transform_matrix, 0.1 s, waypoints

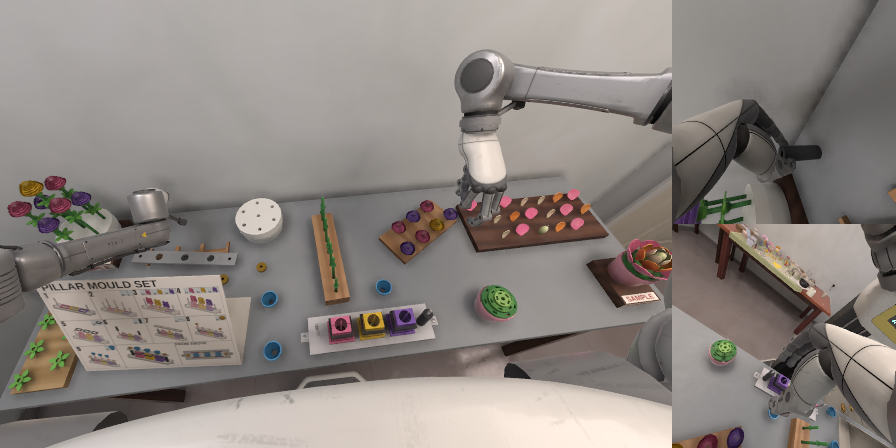R 452 -320 341, 0 0 -100, -100 -1 0, 58, tips 13 14 134, 26 88 136, 7 88 135, -11 44 71. L 711 520 68, 0 58 -82, -100 0 0, 8, tips 16 -34 134, 16 -69 135, 7 -47 71, -11 -44 63. Base. Head -6 55. Camera 128 -7 784, 56 -6 -82, -11 -99 0
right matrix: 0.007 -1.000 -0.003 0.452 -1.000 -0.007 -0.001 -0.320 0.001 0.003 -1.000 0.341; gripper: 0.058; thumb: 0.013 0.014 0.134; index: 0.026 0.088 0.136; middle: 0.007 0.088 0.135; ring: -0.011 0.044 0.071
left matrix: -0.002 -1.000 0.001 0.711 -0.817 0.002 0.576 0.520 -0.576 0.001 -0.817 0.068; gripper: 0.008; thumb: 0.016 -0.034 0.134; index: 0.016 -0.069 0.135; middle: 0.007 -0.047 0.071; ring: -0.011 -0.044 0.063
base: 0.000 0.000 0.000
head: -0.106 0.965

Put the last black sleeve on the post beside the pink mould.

right thumb: 0.012 0.013 0.134; middle: 0.008 0.088 0.135
left matrix: -0.006 -1.000 0.009 0.711 -0.820 0.010 0.572 0.519 -0.572 -0.004 -0.820 0.080; gripper: 0.000; thumb: 0.017 -0.043 0.131; index: 0.018 -0.060 0.133; middle: 0.007 -0.047 0.068; ring: -0.011 -0.045 0.062
head: -0.096 0.965
